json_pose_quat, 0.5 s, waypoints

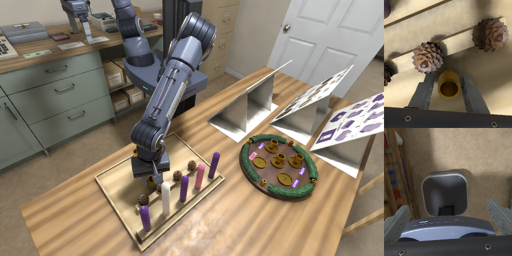R 373 -58 336, 0 0 -100, 0 -100 0, 110. L 475 506 40, 1 0 -100, 88 -48 1, 39. Base. Camera 667 812 643, -55 -46 -69, -70 71 9
{"right": {"position": [0.373, -0.058, 0.336], "rotation": [0.001, 1.000, 0.000, -0.001], "gripper": 0.110}, "left": {"position": [0.475, 0.506, 0.040], "rotation": [0.001, 0.859, 0.512, 0.003], "gripper": 0.039}, "base": [0.000, 0.000, 0.000]}

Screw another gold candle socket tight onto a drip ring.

{"right": {"position": [0.373, -0.057, 0.336], "rotation": [0.000, 1.000, 0.000, -0.001]}, "left": {"position": [0.476, 0.506, 0.040], "gripper": 0.000}}
